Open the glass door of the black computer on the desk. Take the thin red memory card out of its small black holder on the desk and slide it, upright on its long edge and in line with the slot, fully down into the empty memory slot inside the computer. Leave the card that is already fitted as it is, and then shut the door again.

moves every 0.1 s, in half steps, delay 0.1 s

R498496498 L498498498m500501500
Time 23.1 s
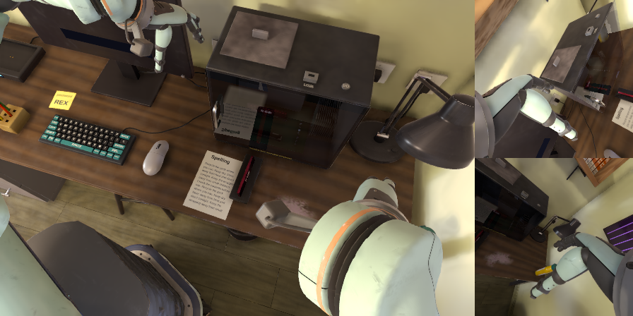C565 R530594276500600500568500573081t513490603i518589604m503590605e522569186 L468603355500600500432500427081t513510603i518411604m503410605e390581372

L490498496500502498500t500494501i500506501m500506500
L476500495500506494500t500489501i500511501m500512500
L457508490502514490500t500489501i500512501m500512500
L443516485501522486500t500488500i500511500m500512500
L445522479501526484500t500489500i500511500m500512500
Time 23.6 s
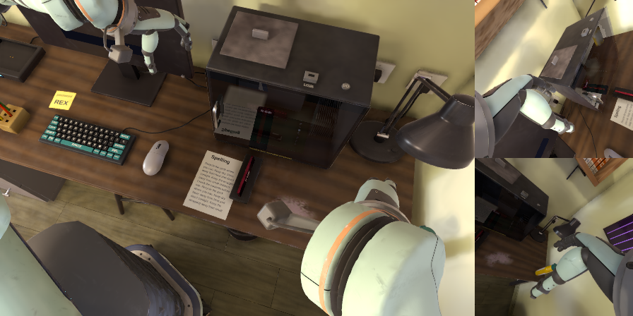C565 R530594275500600500568500573081t513490603i518589604m503590605e522569186 L461605353507600500425506434062t513498605i518424606m503424605e379586375

L461530472501530486500t500488500i500511500m500512500
R498498500 L488538467504534492500t500488500i500511500m500512500
L516544463504536496500t500489500i500511500m500511500e514568503
L542546460504534500500t500491500i500506500m500505500
L562548459506532502500t500497500i500505500m500504500
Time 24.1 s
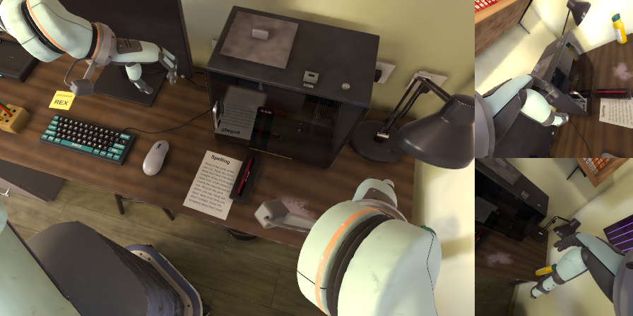C565 R530594276500600500568500573081t513490603i518589604m503590605e522569186 L461617344515599500409513461029t513482605i518440606m504440605e376602376

L574550460506532506500i500502500m500501500
L578552464506530508500t500493498i500507498m500504499
L577554470508530508500t500498500i500501500m500501500
L571560475510532506500i500499500
L559568481510532506500e549566470
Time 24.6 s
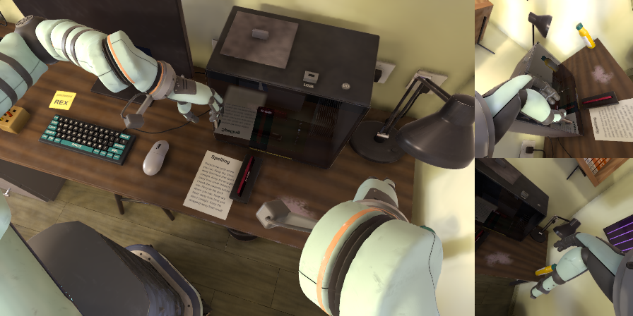C565 R530594275500600500568500573081t513490603i518589604m503590605e522569186 L482632335508600504401509490022t513478604i518444605m504443605e397616371

L545576486510534504500
L537582486512534503500
L535586484514532503500
L539584484512532503500
L541580484510530504500
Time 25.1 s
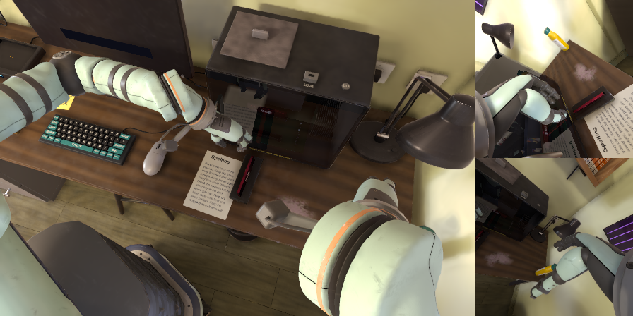C565 R530594275500600500568500573081t513490603i518589604m503590605e522569186 L494655331506599513403503523024t513479605i518442605m504443605e405631362

L535562486508522504500
L525540489506514502500
L514520493504508500500
hold
L498498500
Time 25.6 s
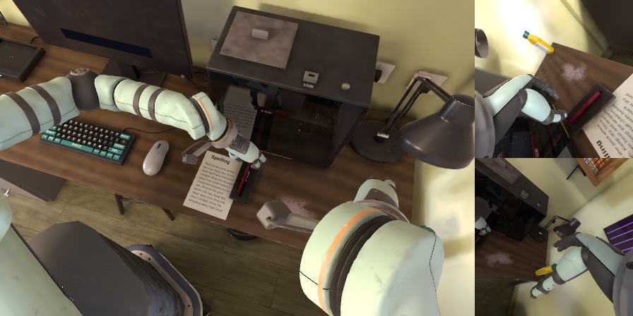C565 R530594275500600500568500573081t513490603i518589604m503590605e522569186 L500666329506598517406500535024t513479605i518442605m504443605e409635358

hold
hold
hold
hold
L496496500
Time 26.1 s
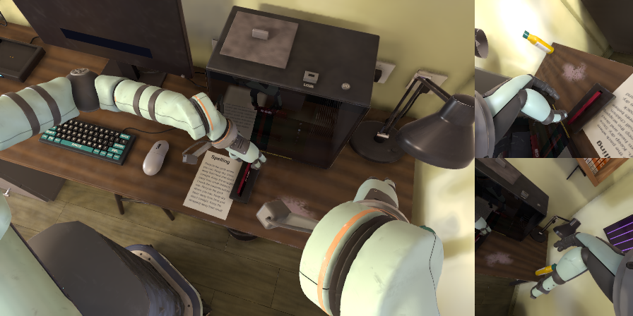C565 R530594275500600500568500573081t513490603i518589604m503590605e522569186 L500666329506598517406500535024t513479605i518442605m504443605e409635358

L494494500
hold
hold
hold
L498506500498500494500
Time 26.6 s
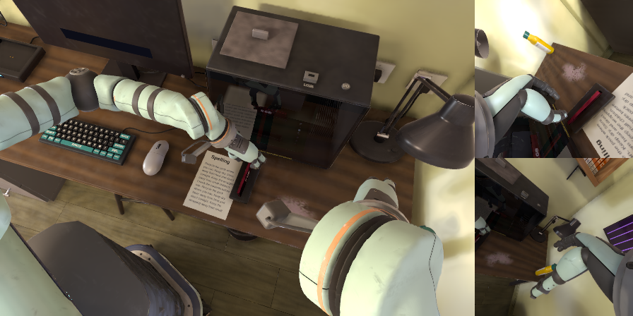C565 R530594275500600500568500573081t513490603i518589604m503590605e522569186 L500666329506598517406500535024t513479605i518442605m504443605e409635358

L496518500495500488500
L492534500493500480500
L490548500491500474500
L490554500491500474500
L494550500493500478500
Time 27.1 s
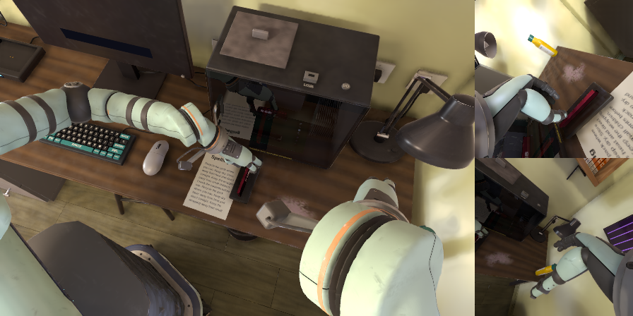C565 R530594276500600500568500573081t513490603i518589604m503590605e522569186 L499676329524597510408519534024t513479605i518442605m504442605e398647355

L500542500495500486500
L504534498
L504524498
L502512498
L500504498
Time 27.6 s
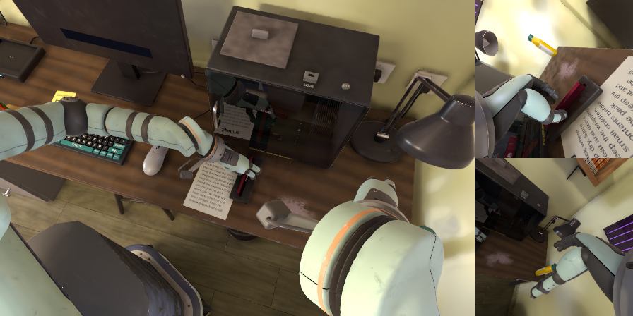C565 R530594275500600500568500573081t513490603i518589604m503590605e522569186 L500685328530595508409525533024t513479605i518442605m504443605e396652351

hold
hold
hold
L498496500
hold
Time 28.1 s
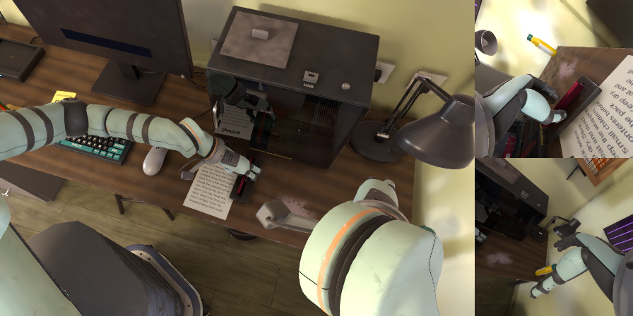C565 R530594275500600500568500573081t513490603i518589604m503590605e522569186 L500686328529595508409525534024t513479605i518442605m504443605e396652351

hold
L496498500496498490500t500495500i500505500m500505500
L496500502493498484500
L496502502495500488500t500495500i500505500m500505500
L498500500t500495500i500505500m500505500
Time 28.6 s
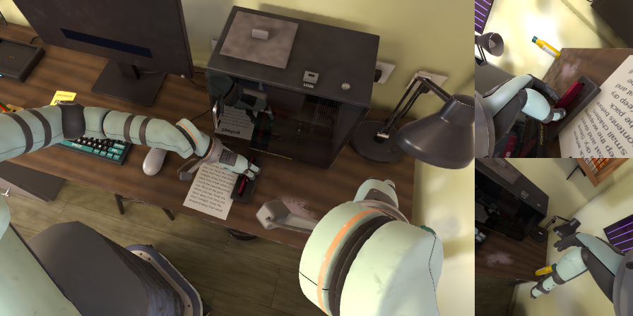C565 R530594275500600500568500573081t513490603i518589604m503590605e522569186 L500686329536593505411533532014t512474604i518447605m504447605e393654350

Lt500496500i500505500m500505500
Lt500496500i500505500m500505500
Lt500496500i500506500m500501500
Lt500496500i500506500
Lt500498499i500502499m500502499
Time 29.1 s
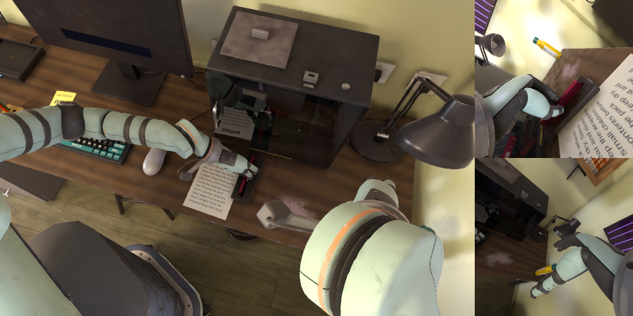C565 R530594275500600500568500573081t513490603i518589604m503590605e522569186 L500686328537593505411534532005t512469605i518452606m504451606e393654350

Lt501493497i499505497m500504498
Lt502489496i499507496m500505498
Lt502488496i499508497
hold
hold
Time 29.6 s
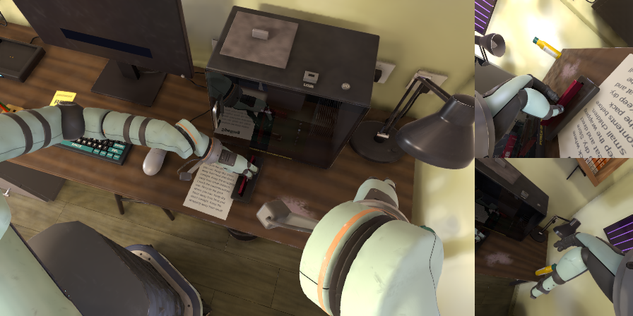C565 R530594275500600500568500573081t513490603i518589604m503590605e522569186 L500686328537593505411534532003t513468604i517453605m503452605e393654350

R496500504502500504500t500505501i500495501m500494500 L498490500t501489496
R494506510505498512500t500511501i500489501m500489500 L496482500
R491514518507496520500t500511501i500487501m500488500 L492472500
R489520527509496528500t500512500i500489500m500488500 L486462501500498500500
R488524533510496532500t500511500i500489500m500488500 L470458499496494502500
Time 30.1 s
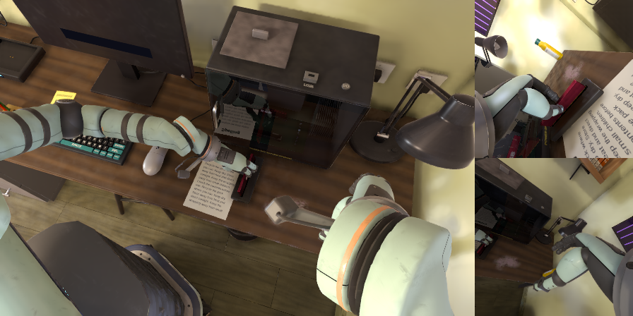C565 R528597280485599505566506575062t513502605i518575606m503577605e523569187 L499681329537593505411533531003t512468604i517453605m503452605e392653352

R488528535510496534500t500512500i500489500m500488500 L452458496492488506500
R486530535512494535500t500505500i500498500m500499500 L432464495490482510500
R486530535514496535500t501517498i500491499m500495499 L418470500489478513500
R486530537512498535500t500502500i500497500m500496500 L416476508489474513500
R486530537512498535500t500502500 L419482516489472515500
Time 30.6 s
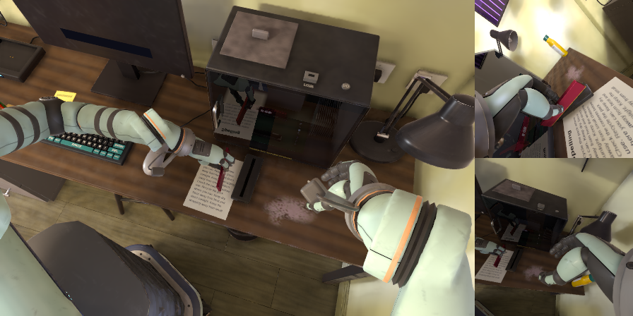C565 R524606290453587513558519579034t513518604i518563605m503566605e526571192 L481672329528596502405527512003t512468604i517453605m503452605e379654354

R486532539512498535500t500508499i500493499m500496500 L423490526491470514500
R484536539512500535500t500499500i500500499m500499500 L427494532493470514500
R482536539514502533500i500501500 L430492533495470514500e452494500
R480536541514502533500 L429488531497468512500
R480538541512502535500 L431484523496470510500
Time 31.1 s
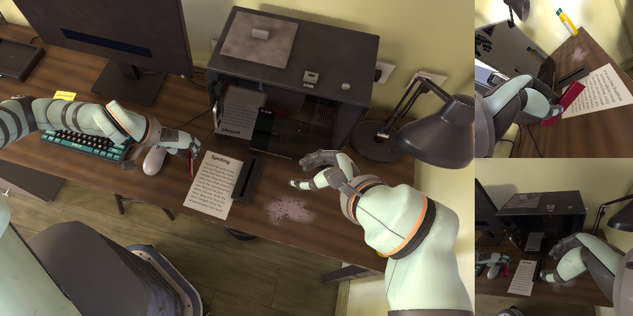C565 R520615302427565522550528582034t513516604i518563605m504563605e530576199 L460670337515599502403516483003t512468604i517453605m503452605e364653354

R478542543512504535500 L435482515496472510500
R476544545512508533500e516536541 L450484508498478508500
R472546547514510533500 L468488506498486504500
R470548547514512531500 L482492501
R466550548513516529500e516582533
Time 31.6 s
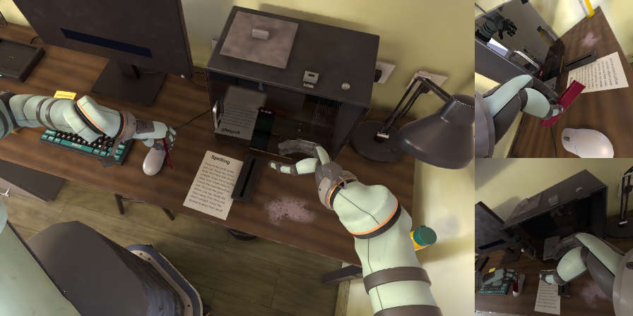C565 R514626314413538532545534583036t513515604i518564605m504563605e535584207 L449667340510599502406510467003t512468604i517453605m503452605e357650355

R462548548515522525500e511588525 L498498500500500502500
R460546548515526521500e505582528
R456542544517530515500
R454536538516532507500
R455530530516534501500
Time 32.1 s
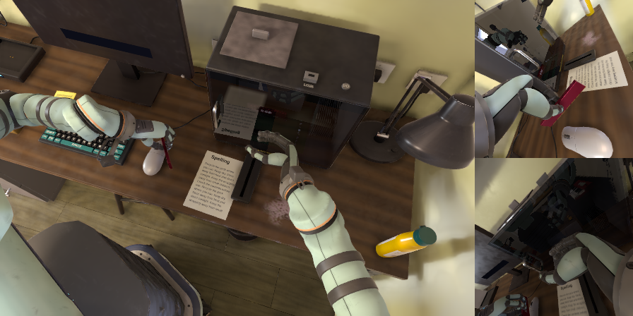C565 R503640329420514558559532574036t513515604i518564605m503564605e537606217 L449667340509600502406509466003t512468604i517453605m503452605e357650355

R457526526514534499500
R461522522514534495500
R463518518514536491500
R465516512514536489500
R466512510513534487500
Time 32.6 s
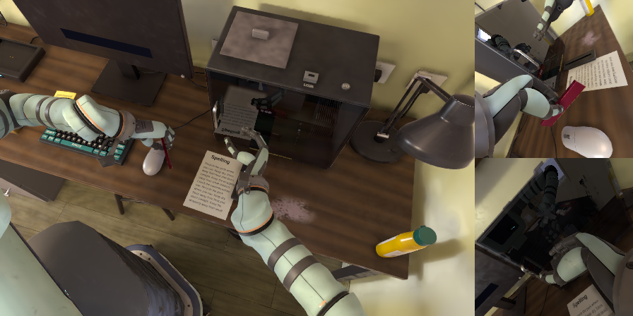C565 R493647336443508582582520554036t513515604i518564605m503564605e535615230 L449667340509600502406509466003t512468604i517453605m503452605e357650355

R466510510513534487500
R466508510513534487500
R468508508511532485500
R472504507511528485500
R480502503510522490500
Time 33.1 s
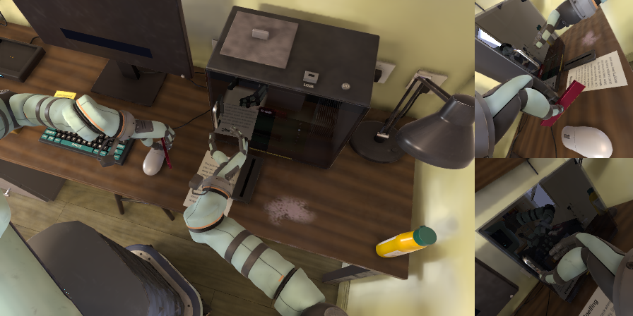C565 R485650339471504596596503529036t513515604i518564605m503564605e525636241 L449667340509600502406509466003t512468604i517453605m503452605e357650355

R488500501506514494500
R494498498504506498500
R498498498
Lt500490496i500508497
hold
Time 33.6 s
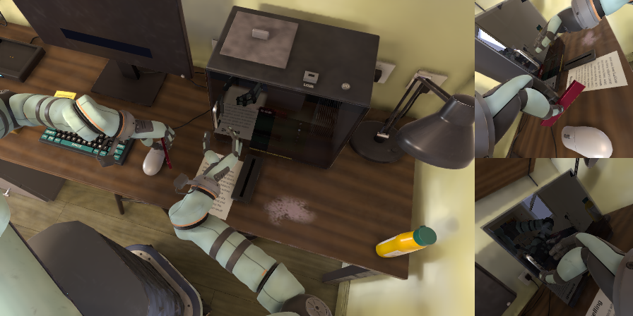C565 R484651339477501597597500523036t513515604i518564605m503564605e522640242 L449667340509600502406509466003t512468604i517453605m503452605e357650355

hold
hold
R500496498
R500494498 L502496496
hold
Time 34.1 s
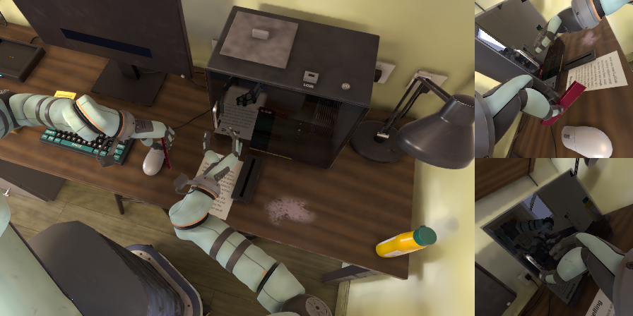C565 R484651339477502597597500523036t513515604i518564605m503564605e522640242 L449667340509600502406509466003t512468604i518454605m503452605e357650355

hold
hold
R496496504t500505500i500495500m500495500
R495496512
R493496524i500495500m500495500
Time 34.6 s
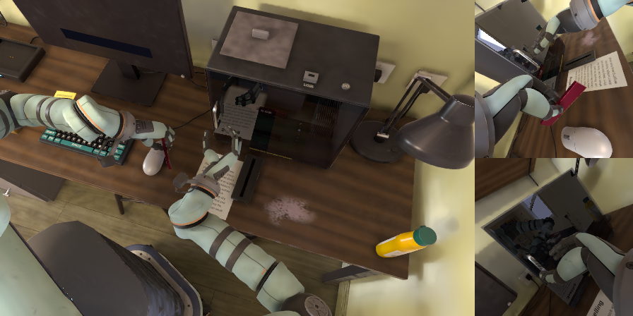C565 R484650340477501597597500523032t513517604i518561605m504561605e522640243 L449667339509600502406509466003t512468604i518454605m503452605e358650355

R492494532t500504500i500495500m500495500
R492494534t500504500i500495500m500495500
R492496532i500495500m500495500
R493494522t500504500i500494500m500495500
R496494510t500504500i500495500m500495500
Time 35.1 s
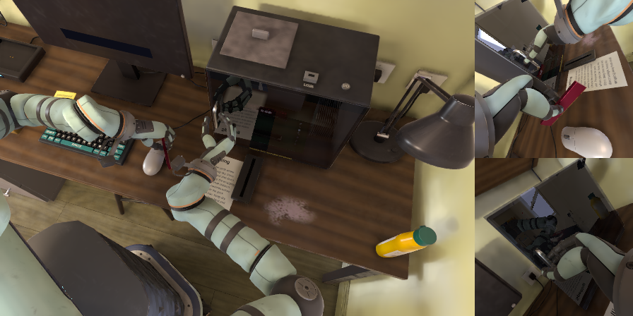C565 R481650350477501597597500523017t513523604i518553606m504553605e518640251 L449667339509600502406509466003t512468604i518454605m503452605e358650355

R498496502t500504500i500494500m500495500
Rt500504500i500494500m500495500
R500498500t500504500i500494500m500495500
Rt499504500i500494500m500495500
Rt499504500m500495500
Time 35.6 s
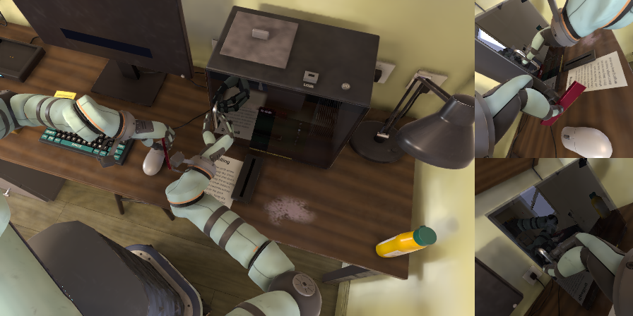C565 R481650351477501597597500523004t513529604i518546606m504546605e518640252 L449667339509600502406509466003t512468604i518454605m503452605e357650355

R498496498t500505500i500498499m500496500
Rt500505500
R496496500t500505500
Rt500503499i499495499m500498499
Rt502516492i498486494m500494496
